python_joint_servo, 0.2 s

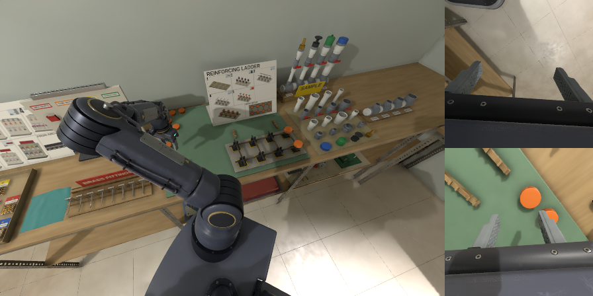R joints -21 57 -75 99 49 54 21, 430 -398 94, -1 0 -100, 100 7 -1, 58. L joints 14 -5 -4 113 -21 66 -11, 316 364 263, 0 0 -100, 0 100 0, 110. Torso joints 522. Base. Head -66 54. Camera 2 -66 745, 24 -53 -81, -91 -41 0
right.servo_j([-0.368, 0.994, -1.316, 1.736, 0.854, 0.950, 0.373])
right.gripper.move(0.058)
left.servo_j([0.251, -0.082, -0.070, 1.976, -0.369, 1.159, -0.187])
left.gripper.move(0.110)
torso.move(0.522)
base.move(0.000, 0.000, 0.000)
head.move(-1.148, 0.950)

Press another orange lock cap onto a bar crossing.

right.servo_j([-0.337, 1.053, -1.253, 1.688, 0.898, 0.923, 0.392])
left.servo_j([0.250, -0.084, -0.070, 1.974, -0.368, 1.164, -0.188])
torso.move(0.521)
